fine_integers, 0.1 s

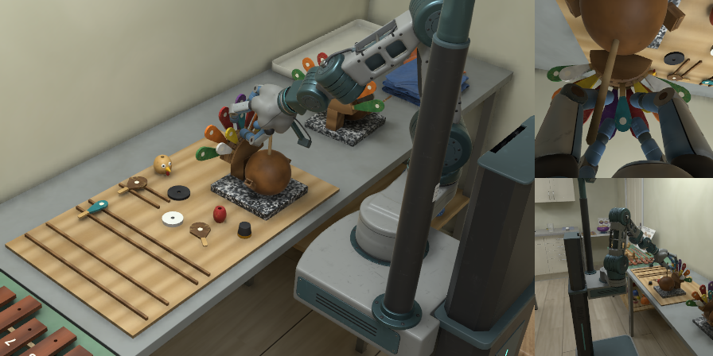R 497 -61 204, 77 -9 -63, 43 80 41, 43, tips 0 -33 157, 26 0 159, 0 28 157, -31 0 157. Base. Camera -515 1151 1114, 51 -66 -56, -76 -64 6
49671,-6114,20369,7489,21416,2362,4254,0,-3327,15721,2578,0,15859,0,2827,15663,-3114,0,15692,0,0,0

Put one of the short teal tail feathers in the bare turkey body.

49614,-6241,19924,7483,21419,2363,4008,0,-3264,15706,2591,0,15856,0,2644,15581,-2874,0,15580,0,3,0
